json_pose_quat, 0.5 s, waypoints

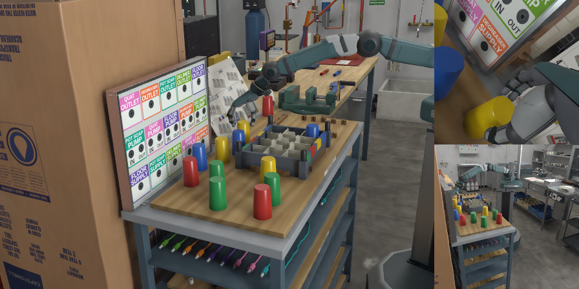R 521 -633 105, 0 0 -100, 58 -82 0, 57, tips 15 11 124, 24 83 125, 6 83 125. Base. Camera 1746 520 689, -63 -68 -37, -72 70 -5
{"arm": {"position": [0.521, -0.633, 0.105], "rotation": [0.001, 0.953, 0.303, -0.001], "gripper": 0.057, "thumb": [0.015, 0.011, 0.124], "index": [0.024, 0.083, 0.125], "middle": [0.006, 0.083, 0.125]}, "base": [0.000, 0.000, 0.000]}

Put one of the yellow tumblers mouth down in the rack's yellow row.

{"arm": {"position": [0.522, -0.633, 0.105], "gripper": 0.038, "thumb": [0.015, 0.020, 0.124], "index": [0.024, 0.073, 0.125], "middle": [0.006, 0.073, 0.125]}, "base": [0.000, 0.000, -0.001]}
